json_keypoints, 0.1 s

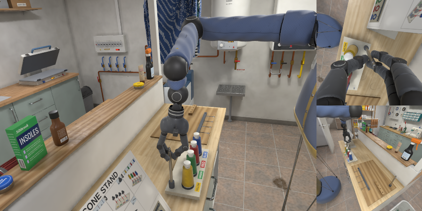R 624 75 1055, 12 9 -99, 96 26 14, 0, tips 0 -13 176, 15 13 178, -15 2 174. Base. Camera 376 784 1600, 35 -85 -39, -94 -35 -7
{"arm": {"points": [609.2, 64.0, 1173.4, 614.5, 72.1, 1053.4, 633.6, 77.3, 1056.2], "thumb": [0.0, -13.5, 175.5], "index": [15.2, 13.4, 177.6], "middle": [-15.2, 2.0, 174.1]}, "base": [0.0, 0.0, 0.000]}

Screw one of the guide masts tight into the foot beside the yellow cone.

{"arm": {"points": [609.3, 63.5, 1173.3, 607.1, 69.5, 1052.2, 641.2, 78.8, 1057.3], "thumb": [0.0, -21.1, 176.0], "index": [15.2, 22.0, 178.1], "middle": [-15.2, 16.0, 176.1]}}
